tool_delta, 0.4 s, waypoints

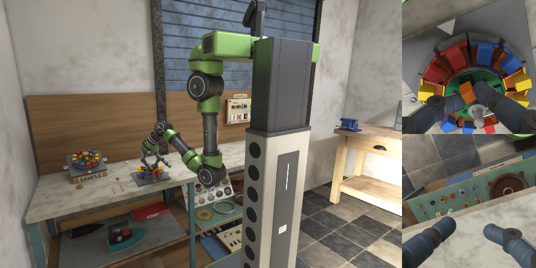R 535 420 1419, -1 100 0, -96 -1 -27, 66, tips 0 -21 146, 12 104 128, -12 21 147. L -278 443 1103, -7 99 13, -100 -7 -5, 52, tips 0 12 146, 12 -104 128, -12 -9 143. Base. Camera 519, 0 23 97, 100 1 0

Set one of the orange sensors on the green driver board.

R500500500500500500499t500500500i500500500m500500500 L499500503492506508485t500495498i500498498m500507497 B500500500
